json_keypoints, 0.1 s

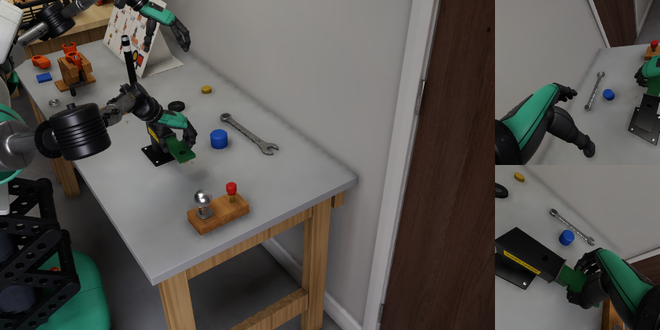R 540 -99 106, -1 0 -100, 98 18 -1, 44, tips 14 16 124, 20 76 125, 4 76 125, -13 76 122, -27 72 109. L 601 114 302, 0 0 -100, -90 43 0, 96, tips 15 12 123, 21 -106 124, 4 -106 125, -13 -107 122, -28 -104 102. Base. Camera 286 -1305 946, 29 74 -61, 92 -39 -4
{"right": {"points": [540.9, -99.3, 225.8, 507.9, -105.1, 106.2, 571.2, -93.8, 105.5], "thumb": [13.5, 16.5, 124.2], "index": [20.4, 75.6, 125.0], "middle": [4.0, 76.0, 125.2], "ring": [-12.9, 76.2, 121.8], "little": [-27.2, 72.2, 109.3]}, "left": {"points": [601.1, 114.8, 422.3, 548.7, 139.3, 302.2, 653.4, 89.4, 302.3], "thumb": [15.1, 12.0, 123.1], "index": [21.1, -105.7, 124.2], "middle": [4.0, -106.2, 125.3], "ring": [-12.5, -106.9, 121.6], "little": [-28.1, -104.4, 102.2]}, "base": [0.0, 0.0, 0.000]}

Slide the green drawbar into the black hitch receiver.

{"right": {"points": [539.6, -95.8, 225.4, 514.0, -99.9, 105.6, 562.6, -91.4, 105.1], "thumb": [20.3, 45.4, 117.1], "index": [20.9, 60.8, 122.0], "middle": [4.4, 66.3, 123.0], "ring": [-12.6, 71.9, 121.2], "little": [-27.2, 72.0, 109.3]}, "left": {"points": [601.3, 115.4, 422.2, 548.9, 139.8, 302.1, 653.6, 90.0, 302.3]}}
